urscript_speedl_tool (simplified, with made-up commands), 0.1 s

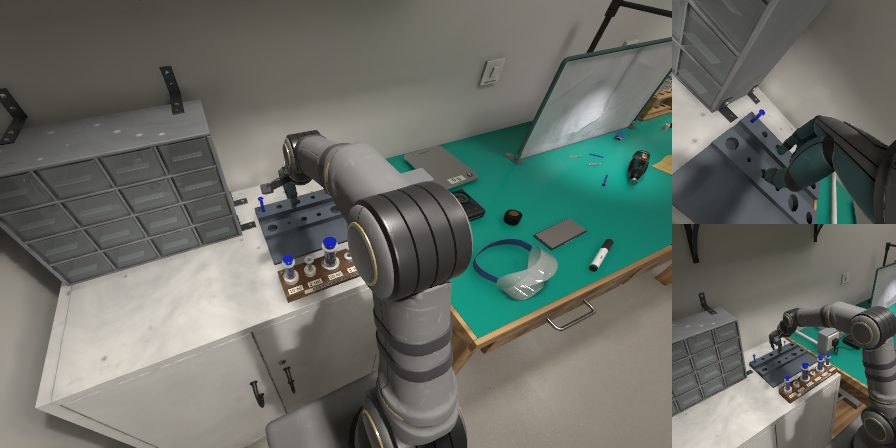R -105 485 549, 1 100 -1, -40 1 92, 13, tips 13 21 104, 13 57 105, 6 36 62. Base. Head -24 46. Camera 603, 0 72 69, 100 0 0

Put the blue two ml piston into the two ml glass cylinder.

speedl(in_tool([0.112, 0.188, 0.043, 0.00, 0.00, 0.00]), a=5)
rq_move(213)
set_thumb([0.000, 0.000, 0.000])
set_index([0.000, 0.000, 0.000])
set_middle([0.000, 0.000, 0.000])
set_base([0.000, 0.000, 0.00])
set_head([0.00, 0.00])
